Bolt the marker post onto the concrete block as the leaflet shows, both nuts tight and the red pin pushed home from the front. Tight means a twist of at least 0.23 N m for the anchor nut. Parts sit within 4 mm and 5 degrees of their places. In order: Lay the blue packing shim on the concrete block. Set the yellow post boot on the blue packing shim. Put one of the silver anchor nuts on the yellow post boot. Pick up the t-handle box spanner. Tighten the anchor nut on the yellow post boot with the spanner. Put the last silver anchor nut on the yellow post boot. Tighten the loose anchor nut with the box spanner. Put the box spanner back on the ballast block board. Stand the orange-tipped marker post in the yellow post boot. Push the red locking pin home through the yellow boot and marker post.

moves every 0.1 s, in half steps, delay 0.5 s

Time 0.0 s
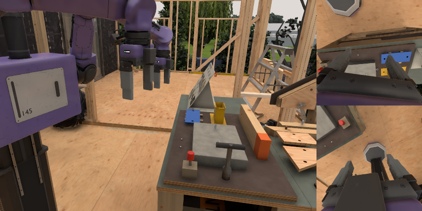C520 R488544393500600500455500411094e407488373 L506565496500600500545500589094e437480459

hold
B500500502
B500500507
B500500514
B499500521
R500500503 L500500503 B499500528
L498500503 B499500535
B499500542
L499500502 B498500548
R500500503 B498500554
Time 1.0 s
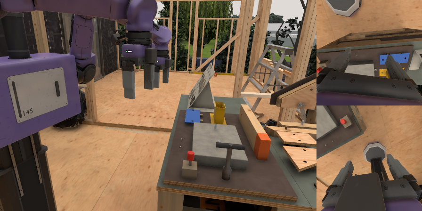C520 R490544397500600500458500409094e409488374 L504565501500600500542500591094e436480461

B498500559
B498500564
L499500502 B497500568
B497500573
B497500576
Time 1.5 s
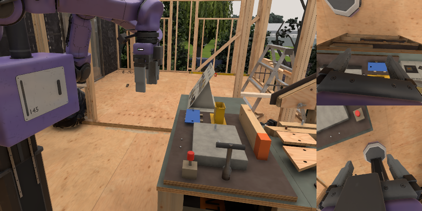C520 R494544416500600500473500404094e418488381 L492565521500600500527500596094e431480471

B498500580
L499500502 B498500582
B497500585
B497500586
R497498500 B497500587
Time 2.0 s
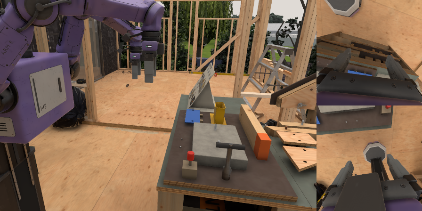C520 R494544448500600500498500400094e429488394 L465565549500600500502500600094e419480485

B497500587
B497500588
B497500587
B497500585
B497500583
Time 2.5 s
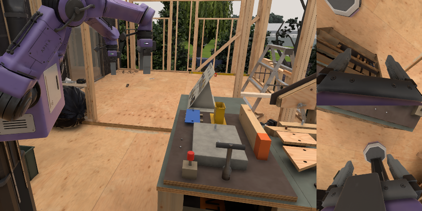C520 R484544484500600500529500404094e439488413 L425565572500600500471500596094e401480497

B497500581
B497500577
B497500573
B498500569
B498500565
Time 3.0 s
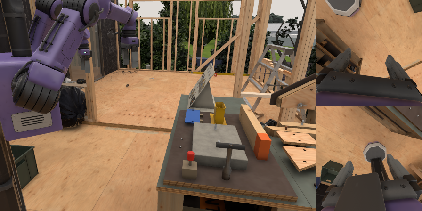C520 R462544517500600500557500418094e441488435 L379565582500600500443500582094e380480503

R501500498 B498500560
B498500554
L501498498 B498500548
B498500542
R504500498 L504500498 B499500536
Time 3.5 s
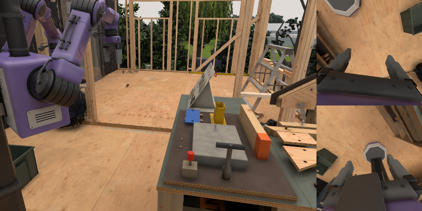C520 R437544537500600500577500436094e438488453 L340565578500600500423500564094e361480503

L503500500 B499500530
B499500522
B499500515
L503498500 B500500508
B501500501
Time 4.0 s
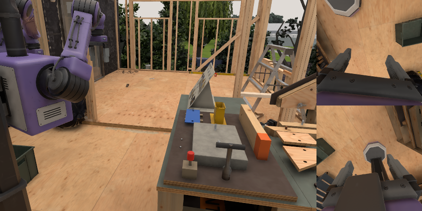C520 R418544547500600500587500450094e434488464 L316565570500600500414500550094e349480500

R503500500 B504500492
B509500482
B514500472
R506502502 L506502505 B519499463
B523499455
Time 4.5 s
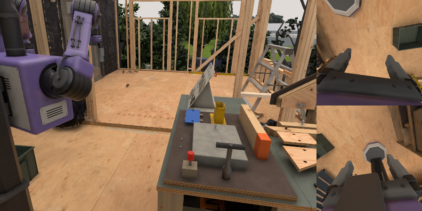C520 R413544549500600500589500454094e433488467 L309565568500600500411500546094e346480498

B527499448
B531498442
R503500500 L503500500 B534498434
B537498429
B539497425
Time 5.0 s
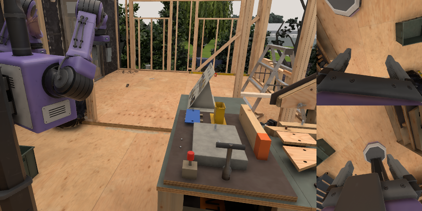C520 R429544550500600500584500445094e440488467 L328565580500600500416500555094e357480507

R504500498 L504498498 B542497420
B543497418
B544496417
B545496415
B545496416
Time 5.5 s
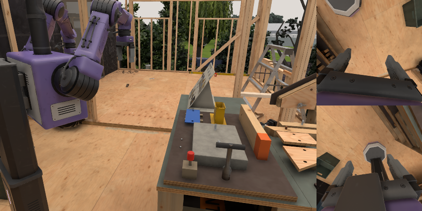C520 R465544547500600500568500427094e455488464 L374565601500600500432500573094e385480523

B544496418
B543496420
B541497424
B539497428
B537497432
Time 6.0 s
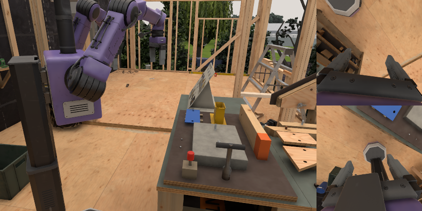C520 R508544531500600500542500409094e474488454 L438565610500600500458500591094e424480532

B534497438
B530498445
R497498500 B525498453
L494498501 B521498460
B517499468
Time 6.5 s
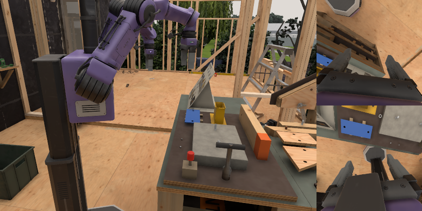C520 R542544506500600500515500401094e487488442 L497565600500600500485500599094e462480530

B513499477
R498500503 L496500502 B508499485
L496500505 B503499492
L495500503
hold
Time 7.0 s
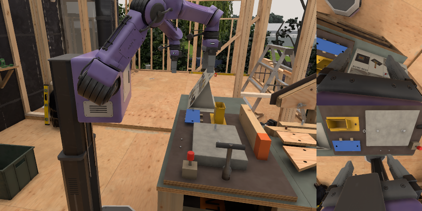C520 R558544486500600500499500400094e494488432 L530565587500600500502500600094e483480524

hold
hold
hold
hold
hold
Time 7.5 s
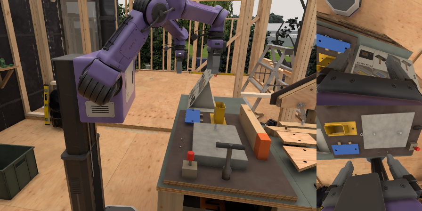C520 R560544483500600500496500400094e495488431 L534565585500600500504500600094e486480523

hold
R495504483 L502506491500508500500 B500500500
R490508464 L507514478500518500500
R482514432 L514528460500532500500
R475518409 L517538442500546500500
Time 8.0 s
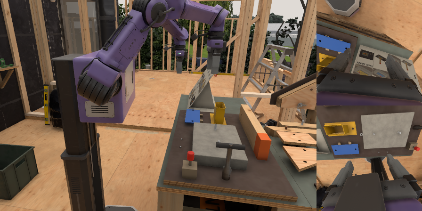C520 R561544483500600500496500400094e494488431 L534565585500600500504500600094e487480523

R467524390 L523552426500562500500
R464526380 L527562411500576500500e499504482
R463528376 L531570402500584500500e501504486
R464528375 L533574396500588500500e499498504
R464528375e457490405 L534574392498590499500
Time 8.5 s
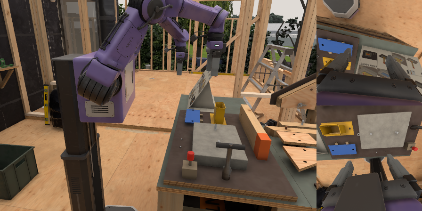C520 R558546474500600500496500400094e491484424 L536569580500600500519500598094e486480521

R463528376e467506387 L534574392498590499500
R463528376e474524368 L536574393498590499500
R464528375e478544353 L535576395498590499500
R465528373e478562347 L533576396498588499500
R467530374e474580349 L530574404498584499500
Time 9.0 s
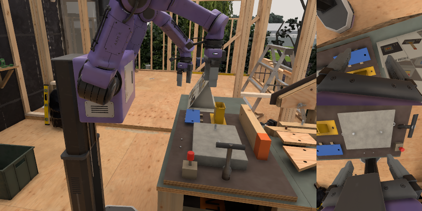C520 R551552449500600500496500400094e481478406 L542583560499600500571500571094e486480520

R467530374e469596356 L524572425498576499500
R465528376e464612365 L518566445498564499500
R465528376e461628375 L511558470498544499500
R465528376e457640390 L506546487498524499500
R468526378e455642409 L501530496501510498500
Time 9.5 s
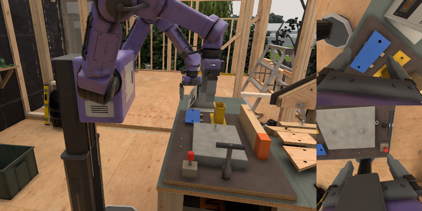C520 R543558423500600501496501400094e475487376 L549599538499600500599501514094e494484521

R469524387e458636431
R476520407e467612454
R482516430e477586471 L499502502500500500500
R489508459 L500500503
hold
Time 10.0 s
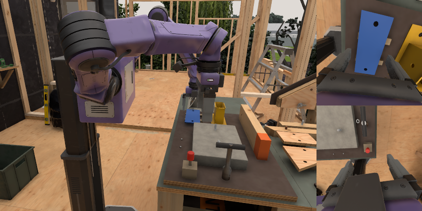C520 R536564398500600501496501400094e466514350 L552610531500600500599500483094e502489522

hold
R500500497
hold
hold
hold
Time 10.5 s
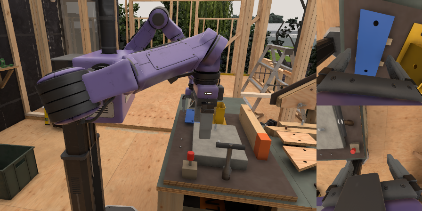C520 R532567384500600500496501400094e461531343 L552611531500600500598500482094e502489522

L500518500
L502534501
L500544500
L502540501
L500526500
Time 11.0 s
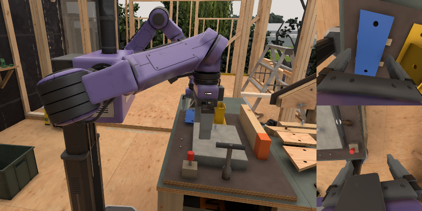C520 R532567384500600500496500400094e461531343 L552611531500600500598500482094e502489522

hold
L500504500
hold
hold
hold
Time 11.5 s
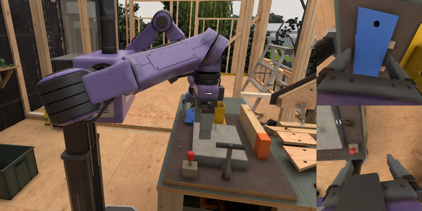C520 R532567384500600500496500400094e461531343 L552618531500600500598500482094e507493523

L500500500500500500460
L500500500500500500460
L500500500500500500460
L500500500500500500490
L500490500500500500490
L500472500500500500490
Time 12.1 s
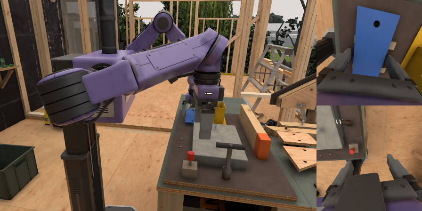C520 R532567384500600500496500400094e461531343 L552619531500600500598500482092e507493523

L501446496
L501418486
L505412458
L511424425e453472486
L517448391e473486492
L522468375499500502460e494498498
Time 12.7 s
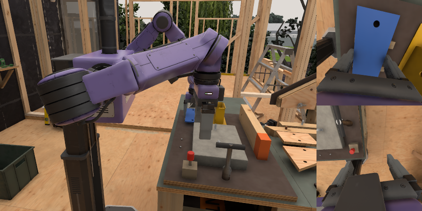C520 R532567384500600500496500400094e461531343 L552615531500600500598500482079e505491523

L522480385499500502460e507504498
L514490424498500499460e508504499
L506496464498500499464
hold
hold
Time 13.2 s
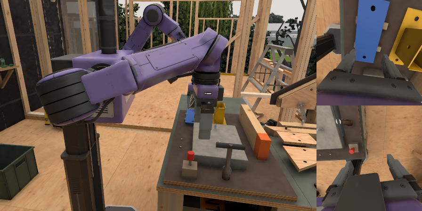C520 R532567384500600500496500400094e461531343 L554601515500600501598500482067e496486520

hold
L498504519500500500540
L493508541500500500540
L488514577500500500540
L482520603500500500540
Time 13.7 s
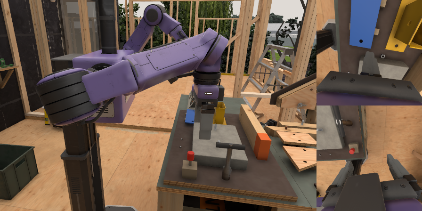C520 R532567384500600500496500400094e461531343 L556600506500600500598500482000e497486519

L481532615500500500540
L482544610500500500525
L486552576
L492550539
L499536512
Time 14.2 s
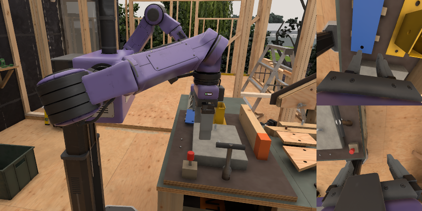C520 R532567384500600500496500400094e461531343 L555602516500600500598500482069e498485525

hold
L500506500
hold
hold
L500516500
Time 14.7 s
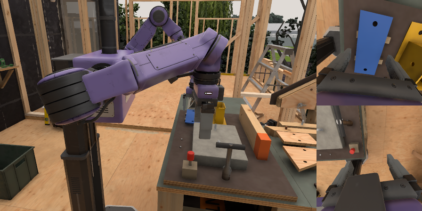C520 R532567384500600500496500400094e461531343 L552611531500600500598500482094e503488534

L500532500
L500542500
L500540500500502500500
L500526500
hold
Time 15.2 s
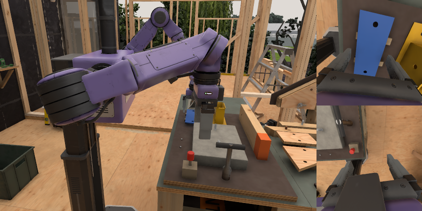C520 R532567384500600500496500400094e461531343 L552612531500600500598500482094e504489533

L498504499500500500500
hold
L500500500
hold
L500500500500500500460
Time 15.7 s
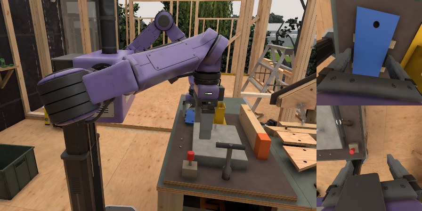C520 R532567384500600500496500400094e461531343 L552619531500600500598500482094e508492533

L500500500500500500460
L500500500500500500460
L500500500500500500490e499500492
L500490500500500500490
L500474500500500500490
L501446496
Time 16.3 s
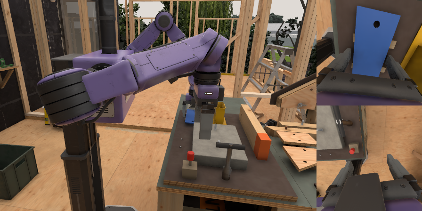C520 R532567384500600500496500400094e461531343 L552619530500600500598500482081e509493533

L501420486
L507412459
L513424426
L519446395
L521466376
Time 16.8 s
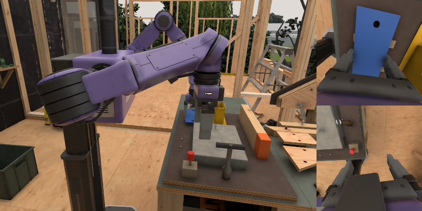C520 R532567384500600500496500400094e461531343 L552617530500600500598500482079e506490532

L522478369
L521484366e511518457
L521486366e523522475
L521486366e533528488
L523486368e535532484
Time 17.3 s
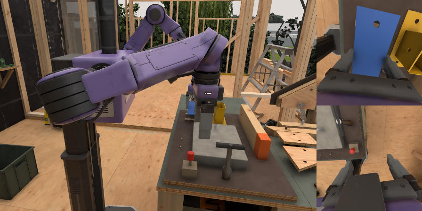C520 R532567384500600500496500400094e461531343 L554602518500600500598500482079e498486525

L523486368e538538481
L523486368e542546479
L521488366e546556477
L521494374e548564474
L520506384e548572472
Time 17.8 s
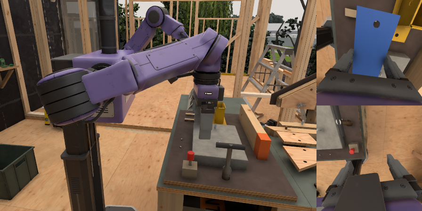C520 R532567384500600500496500400094e461531343 L559599490500600501598500482079e502490518

L517522411498498499500e544570476
L509536446e536558490
L505536478e524538501
hold
hold
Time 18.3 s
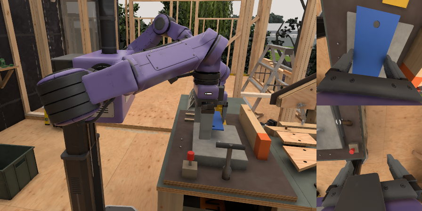C520 R532567384500600500496500400094e461531343 L564596463500600501598501482079e512502512

hold
L499500502
hold
hold
hold
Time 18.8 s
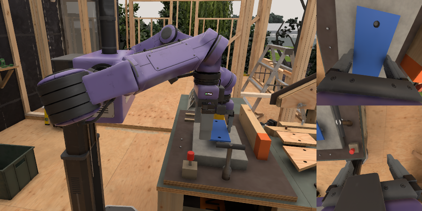C520 R532567384500600500496500400094e461531343 L565602453500600500598500483079e517510511

L500502503
L499506502
L499510502
L500512500
L500514500e509510505
L500514500e511512506
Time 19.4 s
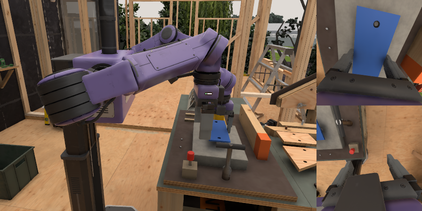C520 R532567384500600500496500400094e461531343 L565602454500600500598500482079e517510511

L500514500e511512506
L500514500e508510503
L500514500e506510502
L497514500e506510502
L499514502
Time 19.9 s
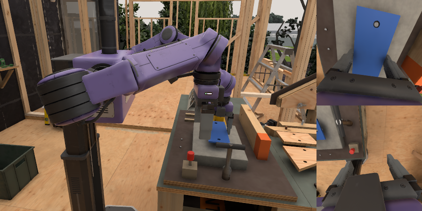C520 R532567384500600500496500400094e461531343 L565605454500600500598500482079e518512512

L499514502
L500514500
L500514500
L500514500
L500510500
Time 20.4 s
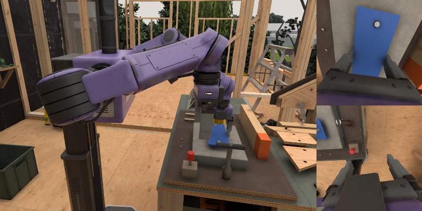C520 R532567384500600500496500400094e461531343 L565608454500600500598500483079e519514512

hold
L500500500
hold
hold
hold
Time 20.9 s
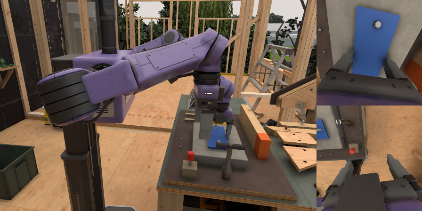C520 R532567384500600500496500400094e461531343 L565611454500600500598500483079e520515512

hold
hold
L500500500500500500515
hold
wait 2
L500492500
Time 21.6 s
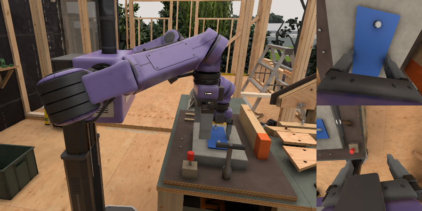C520 R532567384500600500496500400094e461531343 L565611454500600500598500483079e520515512

L500474500
L503454515
L512442543
L523440577
L532448604
L536458622
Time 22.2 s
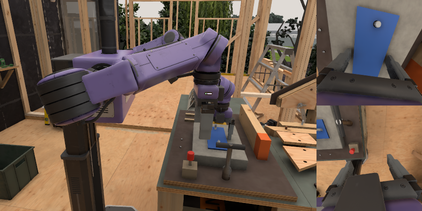C520 R532567384500600500496500400094e461531343 L565610454500600500598500483094e520515512

L538466629
L540468631
L540470631
L540470631
L540470631e492496585
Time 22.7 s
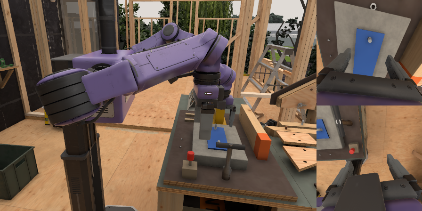C520 R532567384500600500496500400094e461531343 L570598469500600500598500482094e518506524

L540470631
L540470631
L538476629
L536488620
L529508596
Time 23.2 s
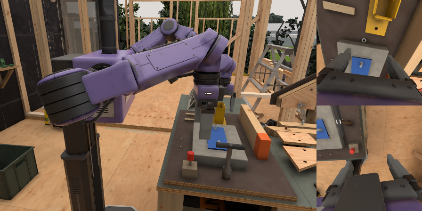C520 R532567384500600500496500400094e461531343 L578592496500600500598500482094e517502542

L517528559
L509534527
L502526507
hold
hold
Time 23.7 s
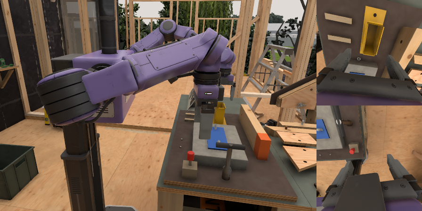C520 R532567384500600500496500400094e461531343 L586588521500600500598500482094e515504556

hold
hold
L500514500500500500480
L500528500
L498546499
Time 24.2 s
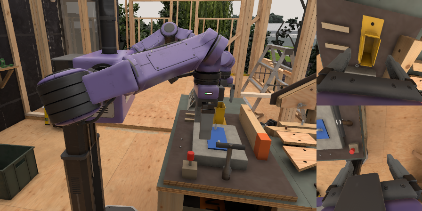C520 R532567384500600500496500400094e461531343 L587593525500600500598500482094e516506557

L500552500
L500548500
L499538502
L500522500
L498512499
hold
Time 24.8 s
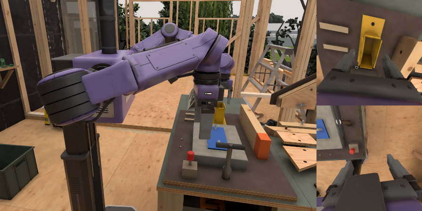C520 R532567384500600500496500400094e461531343 L587598525500600500598500483074e518508557

hold
hold
L500500500500502500460
L500498500500502500460
L500498500500500500460
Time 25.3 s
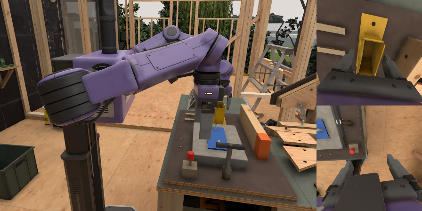C520 R532567384500600500496500400094e461531343 L587604525500600500598500483074e519511556

L502498501500500500460
L502496501500500500490
L502480501500500500490
L500458500500500500490e490486510
L500422500
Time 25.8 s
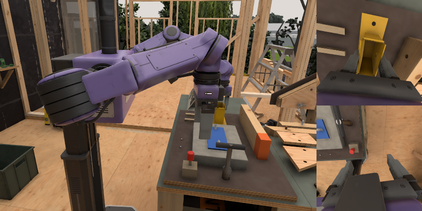C520 R532567384500600500496500400094e461531343 L587604525500600500598500482052e519511556

L496392492
L488376467
L480382438
L470410405
L465442383
L460466369
L459478368
